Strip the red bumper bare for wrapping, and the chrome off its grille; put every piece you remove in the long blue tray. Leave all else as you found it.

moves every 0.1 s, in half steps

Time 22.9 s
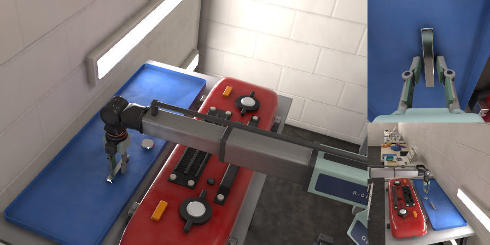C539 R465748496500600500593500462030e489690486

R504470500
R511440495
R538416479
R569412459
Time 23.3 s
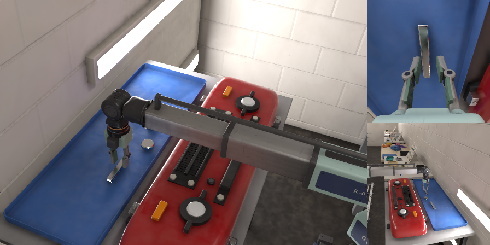C539 R468739494500600500593500462030e490683485

R598422443
R613432433
R620442430
R622450428
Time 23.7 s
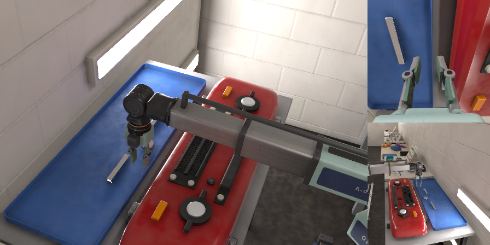C539 R486728484500600500593500462030e507673476

R624456428
R622462430
R607476438
R587486451
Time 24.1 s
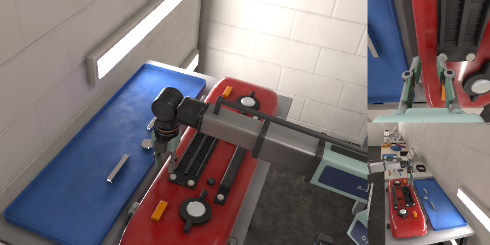C539 R506722473500600500593501462030e527667465

R555496469
R526500485
hold
hold
hold
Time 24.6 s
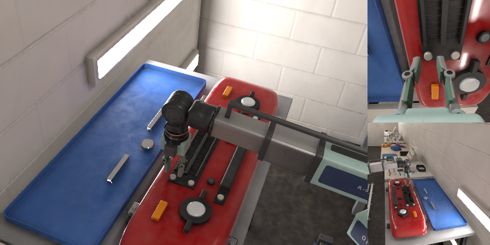C539 R511722470500600500593500462030e534667461

R500516500
R500530500
R500538500
R500532500
